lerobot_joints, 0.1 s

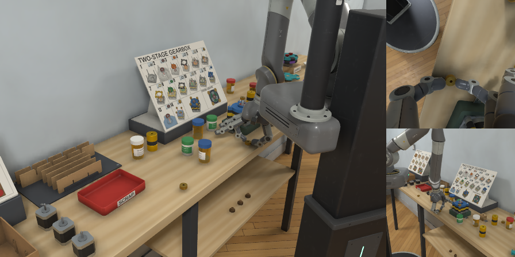R joints 7 47 9 140 -4 -17 -38, 395 54 12, 13 14 -98, 65 74 19, 19, tips 0 -22 158, 30 121 160, 0 20 160, -30 125 157. Torso joints 894. Base. Camera -662 644 647, 85 -29 -44, -32 -95 1
{"j1.pos": 6.6, "j2.pos": 46.7, "j3.pos": 8.8, "j4.pos": 140.5, "j5.pos": -3.9, "j6.pos": -16.5, "j7.pos": -37.5, "grip.pos": 12, "thumb_x.pos": 0.0, "thumb_y.pos": -22.3, "thumb_z.pos": 157.5, "index_x.pos": 30.3, "index_y.pos": 121.1, "index_z.pos": 160.2, "middle_x.pos": 0.0, "middle_y.pos": 19.9, "middle_z.pos": 159.8, "ring_x.pos": -30.3, "ring_y.pos": 124.8, "ring_z.pos": 156.8, "t1.pos": 893.9, "forward.pos": 0.0, "left.pos": 0.0, "turn_left.pos": 0.0}

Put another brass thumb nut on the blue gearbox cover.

{"j1.pos": 6.6, "j2.pos": 46.7, "j3.pos": 8.8, "j4.pos": 140.5, "j5.pos": -3.9, "j6.pos": -16.5, "j7.pos": -37.5, "grip.pos": 9, "thumb_x.pos": 0.0, "thumb_y.pos": -21.9, "thumb_z.pos": 157.6, "index_x.pos": 30.3, "index_y.pos": 124.3, "index_z.pos": 157.2, "middle_x.pos": 0.0, "middle_y.pos": 16.9, "middle_z.pos": 159.8, "ring_x.pos": -30.3, "ring_y.pos": 125.1, "ring_z.pos": 157.0, "t1.pos": 893.9, "forward.pos": 0.0, "left.pos": 0.0, "turn_left.pos": 0.0}
